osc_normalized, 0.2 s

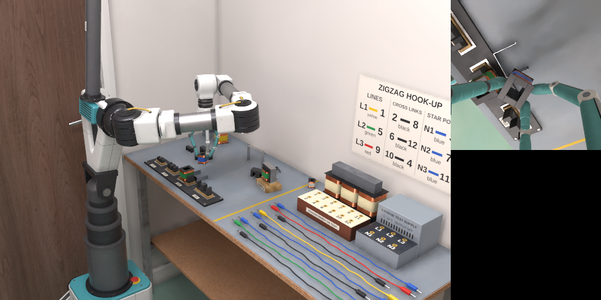R 426 -102 912, -6 -11 -99, 55 -83 6, 33, tips 0 -39 200, 13 7 199, -13 7 199. Base. Camera -622 -1761 1837, 51 75 -42, 82 -57 0

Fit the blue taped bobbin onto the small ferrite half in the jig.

[-0.126, 0.189, -0.002, -0.066, -0.003, -0.212, 0.79, 0.000, 0.000, 0.000, 0.000, 0.000, 0.000, 0.000, 0.000, 0.000, 0.000, 0.000, 0.000]
